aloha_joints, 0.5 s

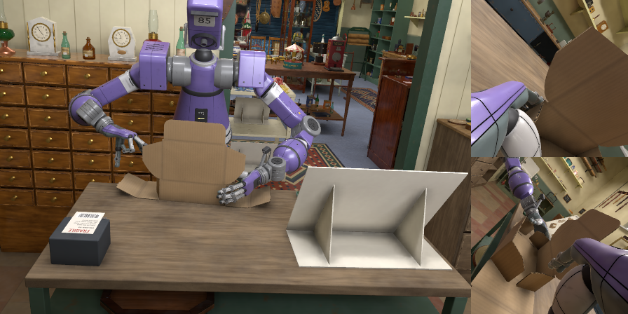R joints 9 60 11 122 104 -58 -66, 389 -225 107, 31 27 -91, 20 92 34, 96, tips 16 -11 123, 23 102 125, 6 106 125, -10 40 66. L joints 34 52 -41 104 141 -20 -4, 444 82 63, -6 -99 -10, -98 5 18, 96, tips 20 26 115, 20 -113 121, 4 -113 125, -14 -118 117. Torso joints 447. Base. Camera 1776 22 630, -94 7 -33, 5 100 7
[0.597, 0.913, -0.716, 1.809, 2.466, -0.351, -0.078, 1.00, 0.020, 0.026, 0.115, 0.020, -0.113, 0.121, 0.004, -0.113, 0.125, -0.014, -0.118, 0.117, 0.157, 1.039, 0.190, 2.136, 1.808, -1.004, -1.154, 1.00, 0.016, -0.011, 0.123, 0.023, 0.102, 0.125, 0.006, 0.106, 0.125, -0.010, 0.040, 0.066, 0.447, 0.000, 0.000, 0.000]

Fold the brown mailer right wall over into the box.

[0.581, 0.895, -0.698, 1.795, 2.472, -0.370, -0.102, 1.00, 0.015, 0.026, 0.115, 0.019, -0.110, 0.123, 0.004, -0.113, 0.125, -0.014, -0.118, 0.118, 0.171, 1.016, 0.179, 2.064, 1.873, -1.049, -1.221, 0.76, 0.015, 0.006, 0.124, 0.024, 0.093, 0.125, 0.006, 0.091, 0.125, -0.010, 0.040, 0.065, 0.446, 0.000, 0.000, 0.000]
